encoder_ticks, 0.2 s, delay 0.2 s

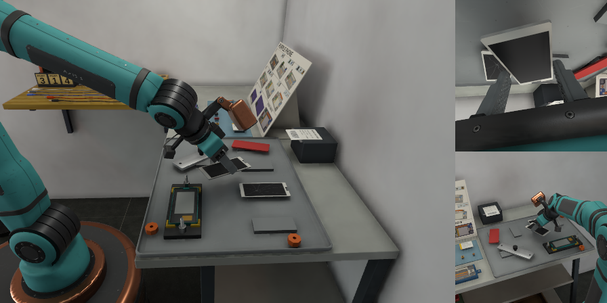R joints 18 -17 130 31 40 -54, 560 -82 81, 56 17 -81, -29 96 0, 58. Camera 404 -705 473, 22 85 -49, 97 -23 3
2251,1854,3528,2404,2508,1434,58

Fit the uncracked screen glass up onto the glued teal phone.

2370,1858,3521,2495,2696,1092,55
